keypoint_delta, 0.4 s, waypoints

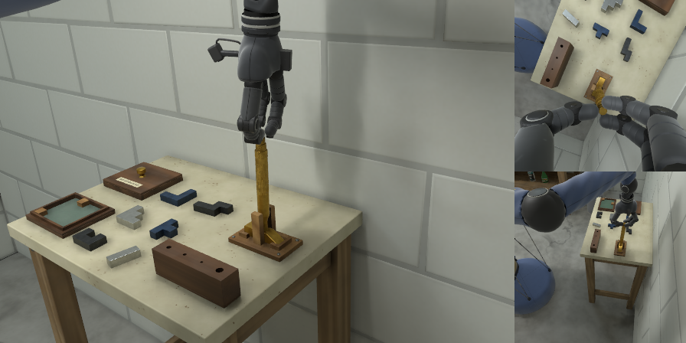R -15 296 824, -7 100 7, 31 -5 95, 2, tips 0 -14 157, 15 11 159, -15 10 158. Camera 509, -3 40 92, 100 7 0

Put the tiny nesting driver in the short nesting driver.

R504499511520502471476501499t500493501i500511501m500509501
